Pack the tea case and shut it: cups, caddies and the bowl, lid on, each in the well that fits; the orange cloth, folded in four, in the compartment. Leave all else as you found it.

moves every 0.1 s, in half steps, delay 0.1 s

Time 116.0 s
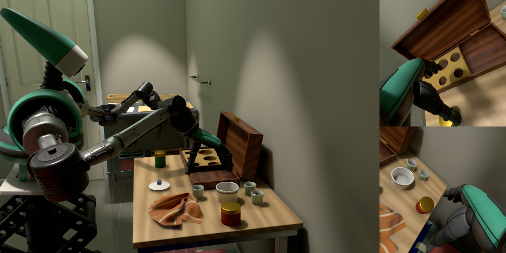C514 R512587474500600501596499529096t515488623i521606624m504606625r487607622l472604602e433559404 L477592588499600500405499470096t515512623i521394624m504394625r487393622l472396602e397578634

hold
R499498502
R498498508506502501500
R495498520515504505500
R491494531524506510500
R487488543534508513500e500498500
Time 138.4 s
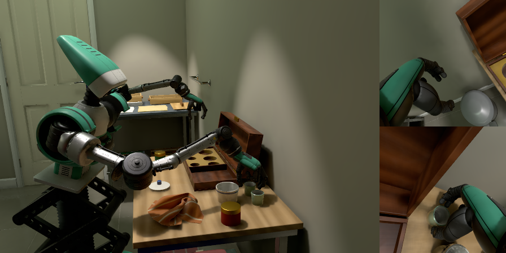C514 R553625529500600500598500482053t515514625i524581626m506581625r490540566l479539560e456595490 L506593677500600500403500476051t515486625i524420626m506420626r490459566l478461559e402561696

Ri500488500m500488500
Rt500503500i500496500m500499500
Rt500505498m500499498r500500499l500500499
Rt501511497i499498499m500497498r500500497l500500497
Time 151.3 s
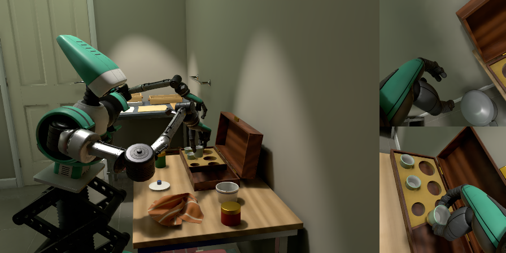C514 R504607588500600500554500584037t516520624i524572625m506573625r490543556l478542551e460588495 L506593677500600500403500476051t515486625i524420626m506420626r490459566l478461559e402561696

R489538526
R496540509
R497524501
hold
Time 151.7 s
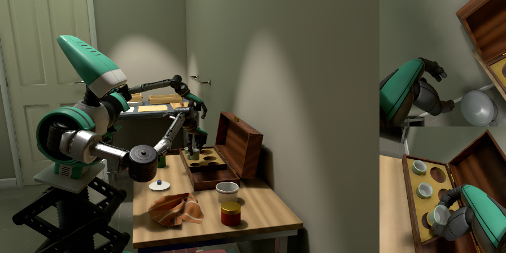C514 R502614593500600500551500586037t516520624i524572625m506573625r490543556l478542551e459592496 L506592677500600500403500476051t515486625i524420626m506420626r490459566l478461559e402561696

R501500498
hold
R500500500
R499510497
R499520497
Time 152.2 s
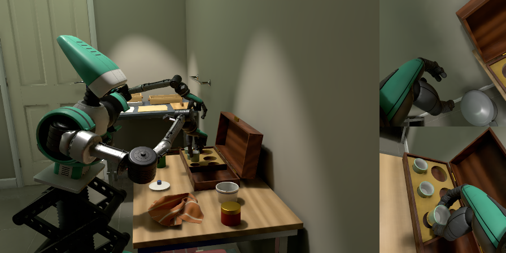C514 R502615593500600501551500586037t516520624i524572625m506573625r490543556l478542551e459592496 L506592677500600500403500476051t515486625i524420626m506420626r490459566l478461559e402561696

R499524497
R499526497
R501526498
R500524500
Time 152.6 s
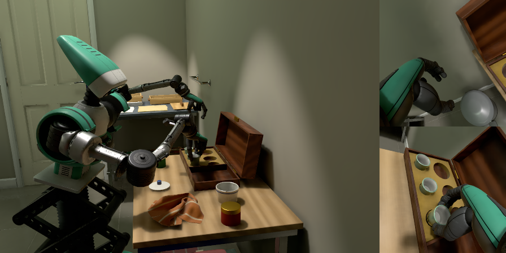C514 R502620592500600501551500586037t516520624i524572625m506573625r490543556l478542551e458594495 L506592677500600500403500476051t515486625i524420626m506420626r490459566l478461559e402561696

R500514500
hold
hold
Rt500511498i500495499m500494498
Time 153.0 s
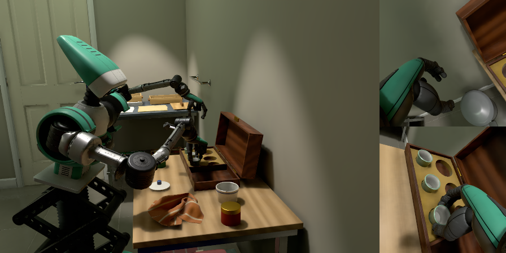C514 R502623592500600501551500586037t516520624i524572625m506572625r490543556l478542551e457596495 L506592677500600500403500476051t515486625i524420626m506420626r490459566l478461559e402561696

Rt500504500i500498500m500498500
Rt500499500i500501500m500501500
Rt500499500i500502500
Rt500499500i500502500m500502500
Rt500498500i500503500m500503500
Rt500495500i500506500m500506500r500499502l500499501
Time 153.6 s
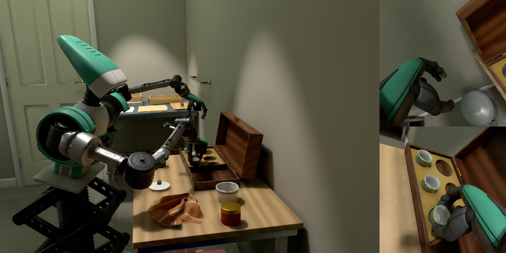C514 R502623592500600501551500586042t515518625i524574625m506575626r490543556l478542551e457596495 L506592677500600500403500476051t515486625i524420626m506420626r490459566l478461559e402561696

Rt500495500r501497503
Rt500497500r500498506l500499504
Rr500499504l501499503
R500496500r500500503l501499506
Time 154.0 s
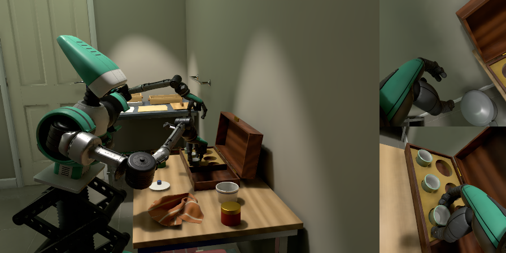C514 R502623592500600501551500586051t515514625i524580625m506580626r490540561l478540554e457596495 L506592677500600500403500476051t515486625i524420626m506420626r490459566l478461559e402561696

R500476500r500501504
R495454502t500498500i500502500m500502500l500499504
R479442507500498500500t500492500i500508500m500508500r500501503l500500502
R457444514500494500500t500492500i500509500m500508500r500500502
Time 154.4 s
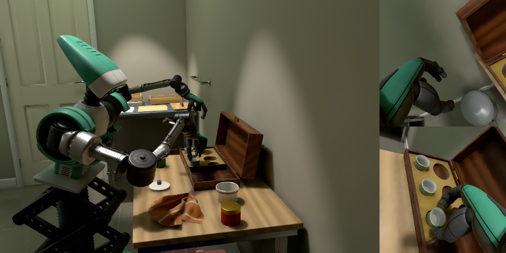C514 R500615593500600501550499586056t515511625i524582625m506582626r490541565l478539559e459593496 L506592677500600500403500476051t515486625i524420626m506420626r490459566l478461559e402561696

R428460524498490499500l501500501e505482503
R406480531498488499500t500497500r500499501e504492506
R398488534500488500500e502500510
R398492534499486502500
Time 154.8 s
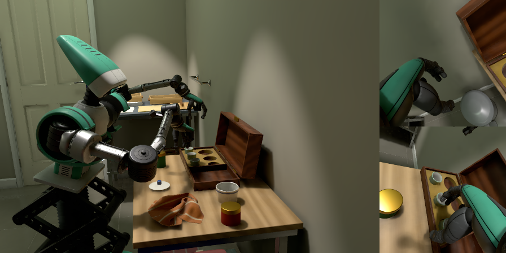C514 R482609599501600500543499590069t515505625i524589625m506588626r490540566l479539560e460591497 L506592677500600500403500476051t515486625i524420626m506420626r490459566l478461559e402561696

R407492529499488502500
R418494526499490502500
R438494521499492502500
R459496515500494500500
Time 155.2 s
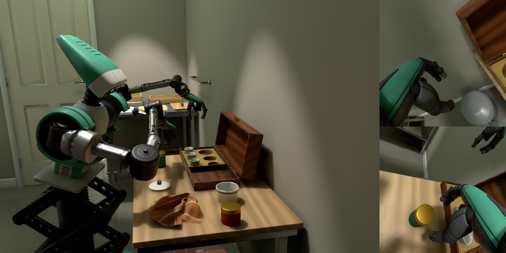C514 R464608604500600500536500593069t515505625i524589625m506588626r490540566l479539560e460591502 L506592677500600500403500476051t515486625i524420626m506420626r490459566l478461559e402561696

R481498506
R495498502
hold
hold
R498516499t500502500i500497500m500497500
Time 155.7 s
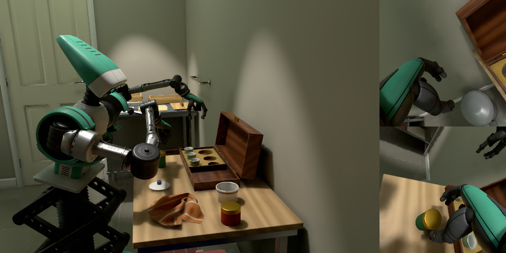C514 R462608605501600500535500594069t515505625i524589625m506588626r490540566l479539560e461591503 L506592677500600500403500476051t515486625i524420626m506420626r490459566l478461559e402561696

R496532498i500499500m500499499
R499536497t500509500i499496500m500495499r500500498l500500499
R501534498t500503500i500498500m500498500r500501500l499500500
R498530499t500506500i500496500m500496500r500500499l500500499
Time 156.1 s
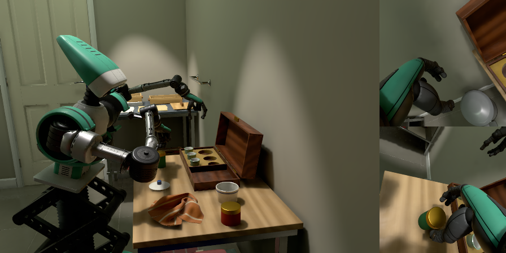C514 R462614605501600500535500594061t515509625i524586625m506585625r490540565l479539559e459595501 L506592677500600500403500476051t515486625i524420626m506420626r490459566l478461559e402561696

R497526501t500498500i500499500m500501500r500500501l500500501
R500516500m500501500
Ri500501500
hold
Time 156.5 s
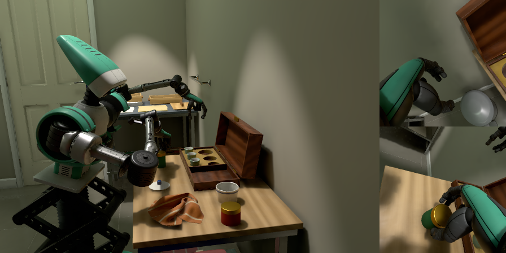C514 R461619605500600500535500594060t515509625i524584625m506585625r490540566l479539560e458597501 L506592677500600500403500476051t515486625i524420626m506420626r490459566l478461559e402561696

Rt500502500i500497500m500497500
Rt500508500i500491500m500492500
Rt500511500i500488500m500488500
Rt500511500i500488500m500488500
Rt500505500i500495500m500499500
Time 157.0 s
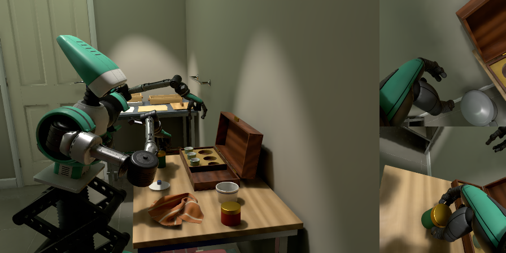C514 R461619605500600500535500594048t515515625i524577626m506578625r490540566l478539560e458597501 L506592677500600500403500476051t515486625i524420626m506420626r490459566l478461559e402561696

Rt500506499i499498499m500498499r500500499l500500499
Rt501515497i499496499m500495498r500500497l501500497
Rt502521495i499492498m500491497
R500494500t501520496i499491498r500500497
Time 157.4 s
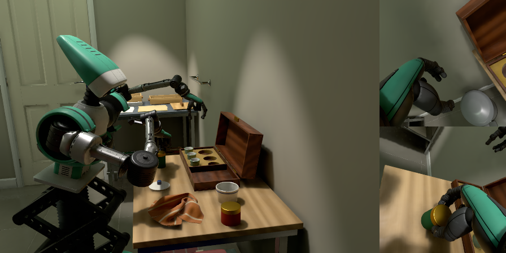C514 R461619605500600500535500594044t515517624i524575625m506577625r490540564l479539558e458597501 L506592677500600500403500476051t515486625i524420626m506420626r490459566l478461559e402561696

R500474500t501520496i499488498m500488497r500500497l501500497
R500448500
R503428499r500500497
R510422498500502500500r500500497l500500498e514456512
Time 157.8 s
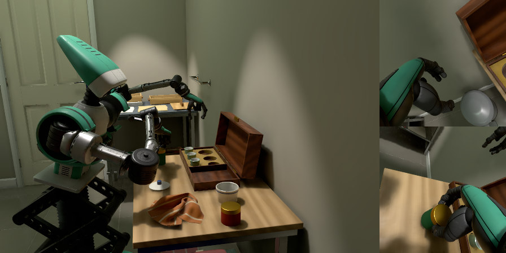C514 R462611605501600500535500594043t515517624i524574625m507576625r490540561l479539555e460592503 L506592677500600500403500476051t515486625i524420626m506420626r490459566l478461559e402561696

R534436495500510500500e513460506
R559456489500520500500t501521496r500501497l500500498e507472499
R585480482499528502500e504484493
R603494478500534500500e501488489
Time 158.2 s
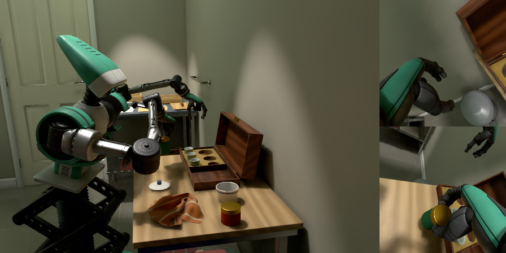C514 R471599603500600500545500589043t515517624i524574625m507576625r491540558l479539553e462585503 L506592677500600500403500476051t515486625i524420626m506420626r490459566l478461559e402561696

R608502476500536500500r499501499l500501499e501492494
R610504477500536500500e501490498
R609504479501536498500e502488505
R609504479501536498500r500502499l500501499e504486511
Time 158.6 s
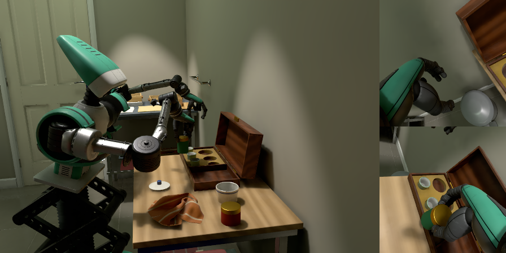C514 R495600598499600500567501574043t515517624i524574625m507576625r490541557l479540552e462583503 L506592677500600500403500476051t515486625i524420626m506420626r490459566l478461559e402561696

R609504479501536498500
R605506479499536497500
R581514482499528497500
R553524488501518498500
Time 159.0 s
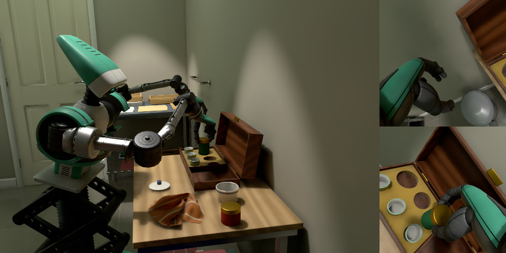C514 R518601594499600500584501555043t515517624i524574625m507576625r490543556l478541551e463581507 L506592677500600500403500476051t515486625i524420626m506420626r490459566l478461559e402561696

R527534496501510498500
R509538500
R500526500
hold
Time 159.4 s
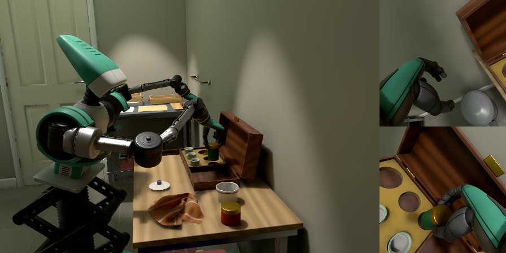C514 R523608593499600500587500549043t515517624i524574625m507576625r490543556l478541551e463584508 L506592677500600500403500476051t515486625i524420626m506420626r490459566l478461559e402561696

hold
hold
hold
R502508501
R503518504
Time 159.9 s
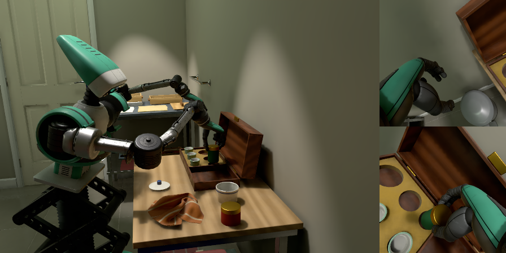C514 R523609593500600500587500549043t515517624i524574625m507576625r490543556l478541551e463584508 L506592677500600500403500476051t515486625i524420626m506420626r490459566l478461559e402561696

R503524504
R499524502
R498524499
R500522500
